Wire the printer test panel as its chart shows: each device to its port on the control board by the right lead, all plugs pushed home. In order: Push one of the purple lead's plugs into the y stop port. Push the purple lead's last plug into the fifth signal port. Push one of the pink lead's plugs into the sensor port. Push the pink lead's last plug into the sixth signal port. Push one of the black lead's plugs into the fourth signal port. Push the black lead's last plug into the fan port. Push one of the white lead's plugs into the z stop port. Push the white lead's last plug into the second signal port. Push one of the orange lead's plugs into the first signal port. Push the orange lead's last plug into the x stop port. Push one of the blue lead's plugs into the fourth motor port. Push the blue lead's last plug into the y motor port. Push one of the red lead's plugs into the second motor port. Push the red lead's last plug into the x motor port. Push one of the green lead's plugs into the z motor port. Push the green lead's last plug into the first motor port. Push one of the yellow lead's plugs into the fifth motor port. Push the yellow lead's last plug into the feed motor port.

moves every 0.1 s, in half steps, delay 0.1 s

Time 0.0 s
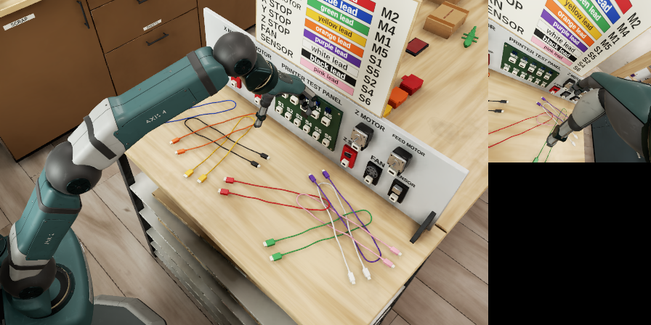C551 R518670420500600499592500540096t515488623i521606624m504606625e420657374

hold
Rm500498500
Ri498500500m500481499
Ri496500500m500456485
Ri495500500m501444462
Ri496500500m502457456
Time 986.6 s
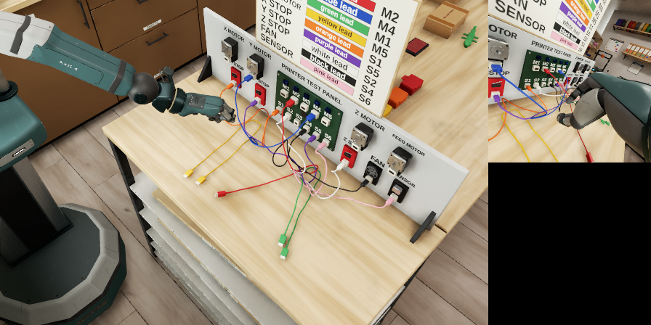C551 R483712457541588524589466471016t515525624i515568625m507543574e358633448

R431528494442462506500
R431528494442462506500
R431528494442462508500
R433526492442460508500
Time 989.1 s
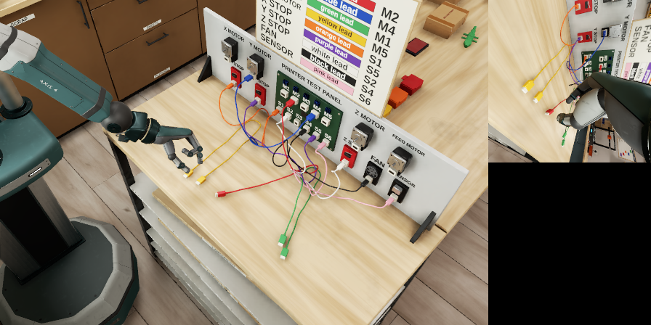C551 R465728429545576453573500569016t515525624i515568625m507543574e359622431

B564500501
B568500501
B571500501
B573500501
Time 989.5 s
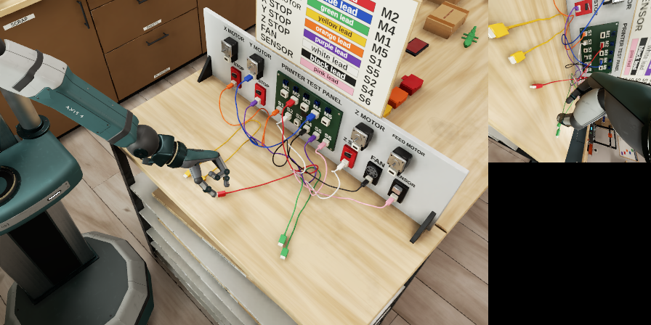C551 R484728410545576453572500569016t515525624i515568625m507543574e377622412

B574500502
B575500502
B575500502
B574500501
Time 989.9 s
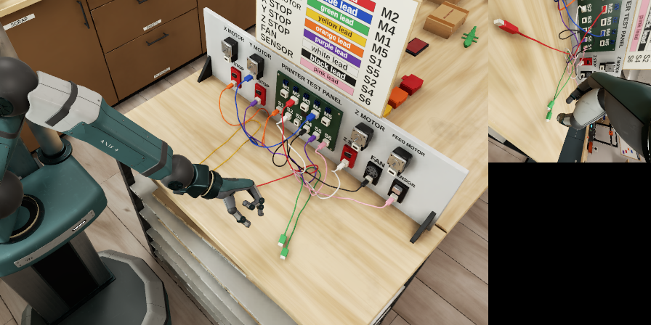C551 R502728391545576453572500569016t515525624i515568625m507543574e399622389

B572500501
B571500501
B568500501
B565500501
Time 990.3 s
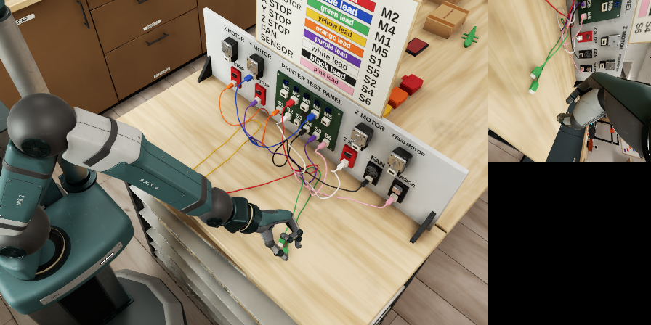C551 R524728369545576454572500569016t515525624i515568625m507543574e420622367

B560500501
B555500501
B550500501
B545500501
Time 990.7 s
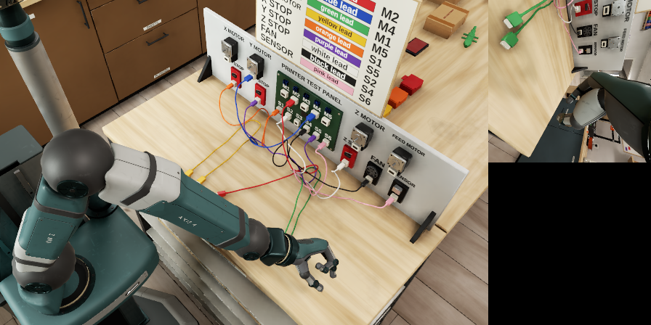C551 R544728349545576454572500570016t515525624i515568625m507543574e438622349

B538500501
B532500501
B525500500
B518500500
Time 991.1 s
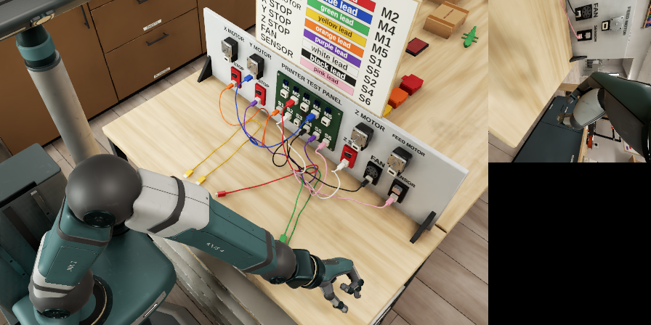C551 R554728339545576454572500570016t515525624i515568625m507543574e450622337

B511500500
hold
hold
hold
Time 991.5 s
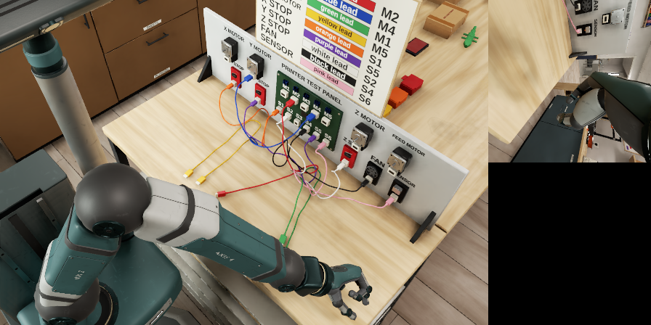C551 R557728336545576454571500570016t515525624i515568625m507543574e454622333

hold
hold
hold
R486500513500498500500
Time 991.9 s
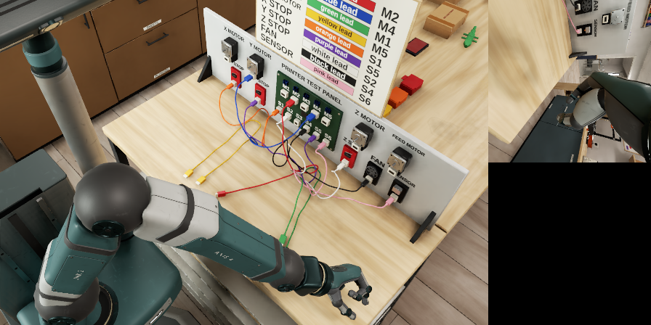C551 R557728336545576454571500570016t515525624i515568625m507543574e454622333

R470502531500494500500
R448504554500488500500
R430504573500482500500
R418506585500478500500
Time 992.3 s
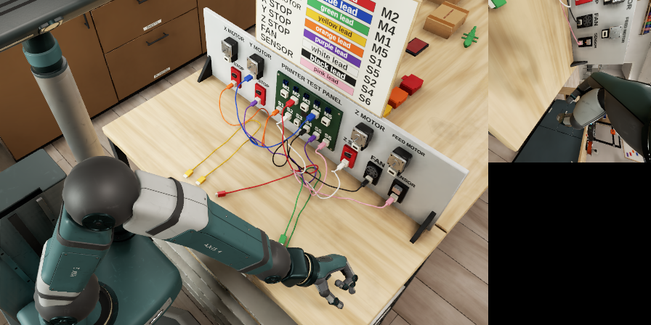C551 R551729342547576456568500573016t515525624i515568625m507543574e450621335

R412508595500476500500
R411510601500474502500
R412510603500472502500
R417510608500470502500
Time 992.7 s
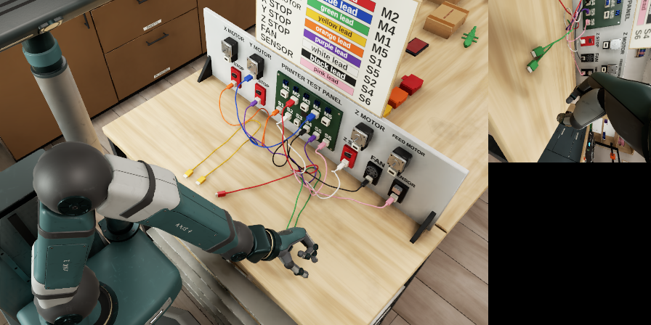C551 R534730360554576464555500584016t515525624i515568625m507543574e441617338

R420510612500468500500
R425510615502466500500
R425508617502466502500
R425506619500466502500
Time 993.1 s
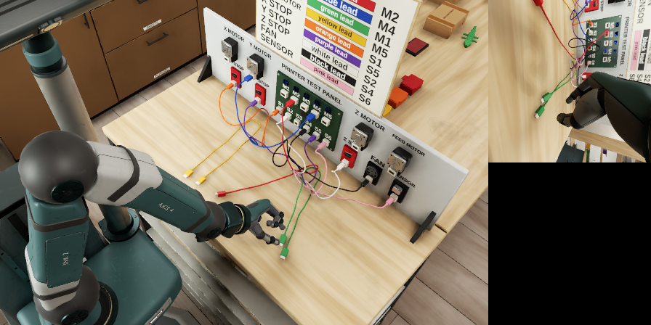C551 R515732385562576479532500595016t515525624i515568625m507543574e435616342

R423504617500466502500
R414508611500466502500
R406512602502466502500
R403516589502468502500
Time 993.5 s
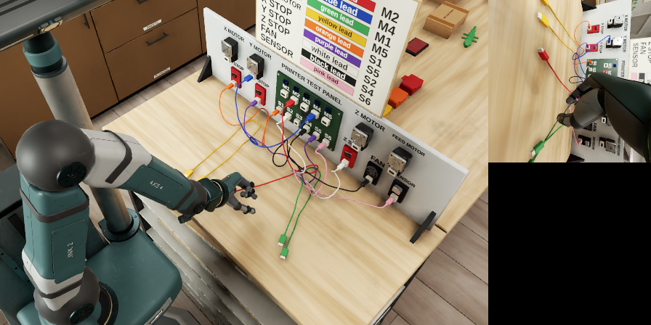C551 R502734405564576492512501599016t515525624i515568625m507543574e433616348

R409516573502472502500
R428514553500478500500
R448510536500484500500
R472506520
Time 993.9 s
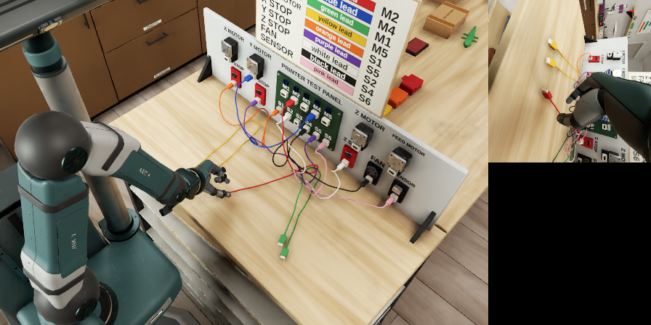C551 R484737420564576505491501600016t515525624i515568625m507543574e430617353

R486502509
R495500503
hold
hold
R500500500500500500500
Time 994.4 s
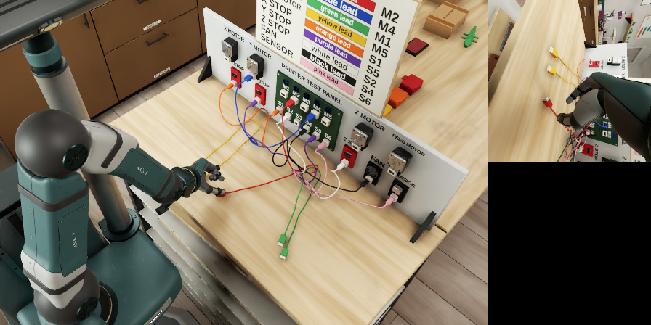C551 R481737421564577507489500599016t515525624i515568625m507543574e430617354

R498510502
R497526507
R496538509500498500500
R496538509
